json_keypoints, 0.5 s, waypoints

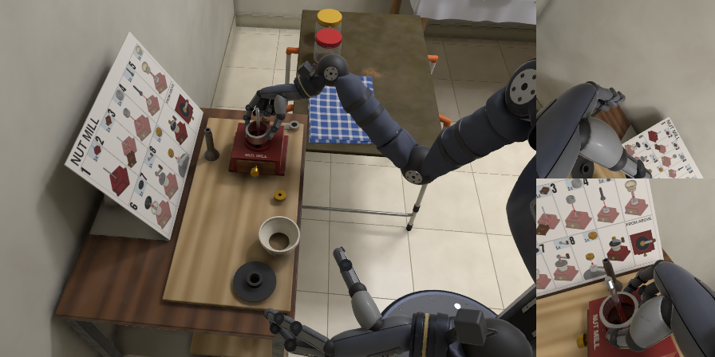R 574 -426 115, 46 54 -71, 76 -65 0, 36, tips 15 11 125, 15 78 125, 6 45 63, -10 43 56, -22 41 51. L 534 100 363, 54 -84 -9, -79 -54 29, 96, tips 15 12 123, 21 -106 124, 4 -106 125, -13 -107 122, -28 -104 102. Base. Camera 598 330 900, -4 -60 -80, -100 7 -1
{"right": {"points": [519.6, -490.7, 200.1, 553.1, -407.8, 115.3, 595.8, -444.0, 115.3], "thumb": [15.0, 10.9, 124.7], "index": [15.2, 78.5, 125.5], "middle": [6.0, 45.4, 62.6], "ring": [-10.0, 42.9, 56.0], "little": [-21.9, 41.5, 50.8]}, "left": {"points": [469.8, 200.4, 373.2, 488.5, 68.6, 379.3, 580.4, 131.1, 346.1], "thumb": [15.0, 12.0, 123.1], "index": [21.1, -105.7, 124.2], "middle": [4.0, -106.2, 125.3], "ring": [-12.6, -106.9, 121.5], "little": [-28.2, -104.4, 102.2]}, "base": [0.0, 0.0, 0.000]}

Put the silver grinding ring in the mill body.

{"right": {"points": [519.5, -490.5, 195.2, 558.9, -412.6, 110.4, 590.1, -439.1, 110.4], "thumb": [15.3, 22.2, 123.3], "index": [16.1, 68.3, 124.2], "middle": [6.1, 45.0, 63.0], "ring": [-10.2, 42.7, 55.9], "little": [-21.5, 41.5, 50.7]}, "left": {"points": [469.9, 200.4, 372.9, 488.6, 68.6, 379.0, 580.5, 131.1, 345.9]}}
